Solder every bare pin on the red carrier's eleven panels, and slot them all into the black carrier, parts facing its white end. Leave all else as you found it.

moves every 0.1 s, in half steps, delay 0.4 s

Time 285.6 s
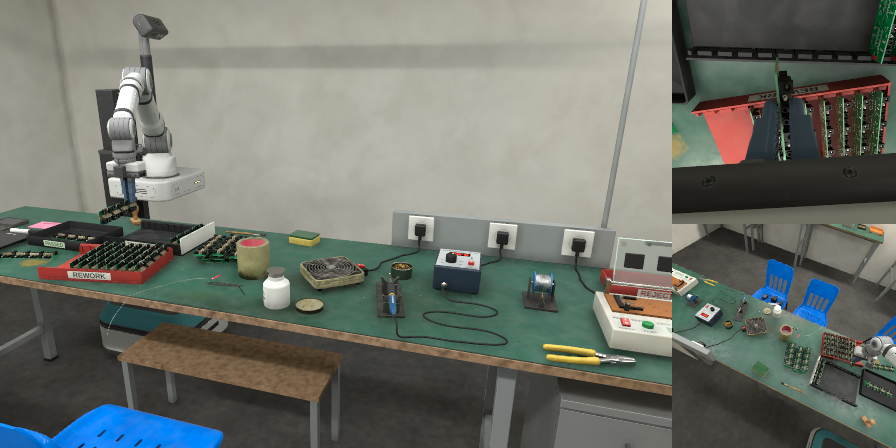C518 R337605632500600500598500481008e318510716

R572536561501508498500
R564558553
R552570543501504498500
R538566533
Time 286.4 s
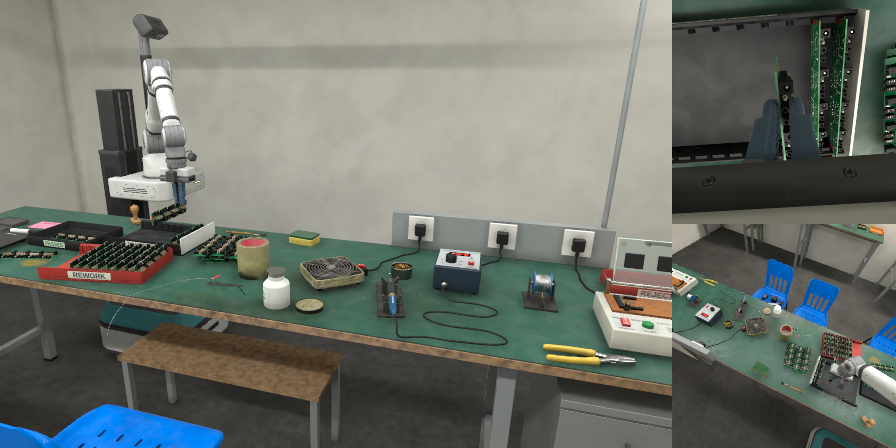C518 R367616659500600500596500471008e333504727

hold
hold
hold
hold
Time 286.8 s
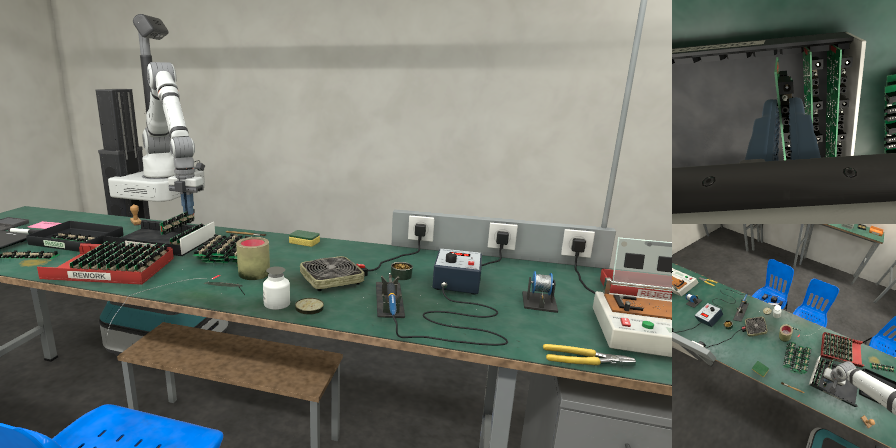C518 R371624662500600500595500470008e336507726

hold
hold
hold
hold
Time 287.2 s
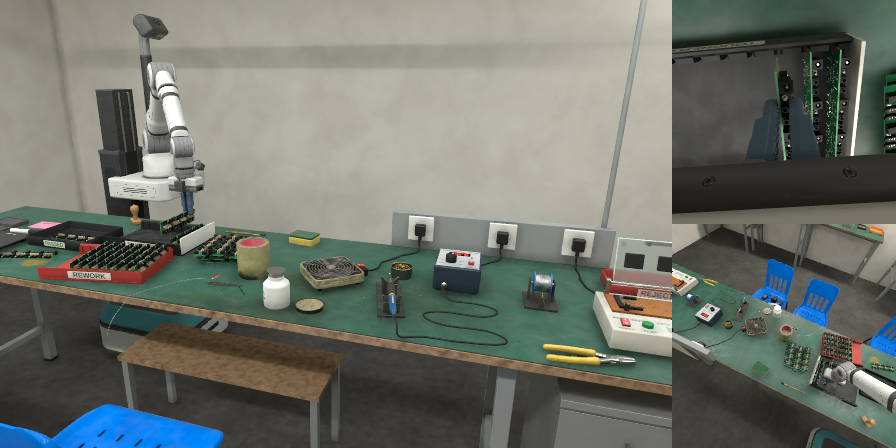C518 R371624662500600500595500470008e336506726

hold
hold
hold
hold
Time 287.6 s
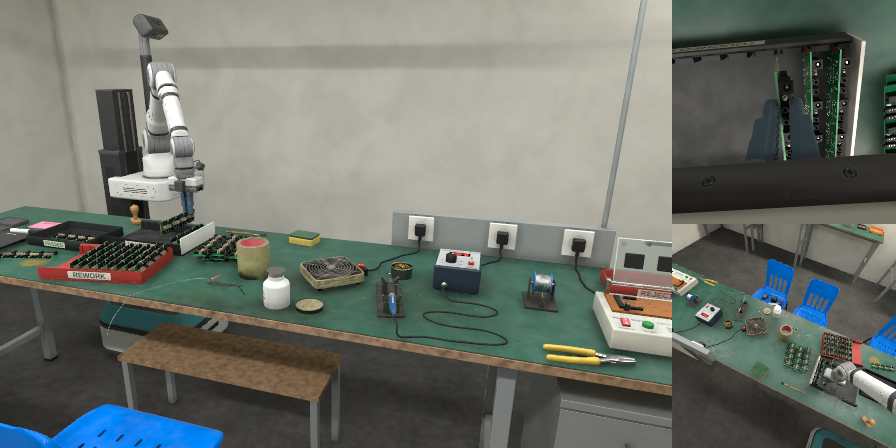C518 R371624662500600500595500470008e336506726

hold
hold
hold
hold
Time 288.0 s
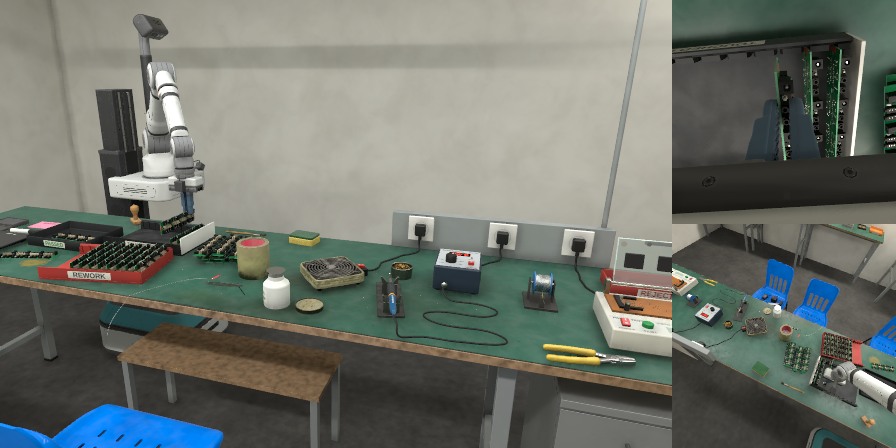C518 R371624662500600500595500470008e336506726

hold
hold
hold
hold
